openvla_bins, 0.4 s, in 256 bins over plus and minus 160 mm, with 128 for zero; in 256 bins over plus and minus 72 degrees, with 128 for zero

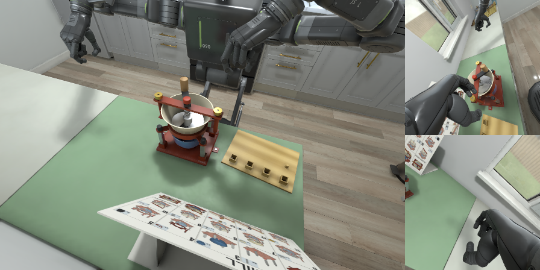R -396 -265 637, -3 65 76, -33 71 -62, 20, tips 17 23 106, 17 72 108, 6 44 74, -10 40 66, -22 39 59. L 102 -187 503, -4 65 76, 98 -12 16, 37, tips 15 -20 124, 24 -73 126, 7 -73 125, -10 -40 66, -22 -39 59. Base. Camera 562, 3 -65 -76

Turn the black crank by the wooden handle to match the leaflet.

128 128 128 128 128 128 53 128 128 128 128 128 128 128 128 128 128 128 128 128 128 128 191 141 120 128 128 128 100 128 128 128 128 128 128 128 128 128 128 128 128 128 128 128 128 128 128
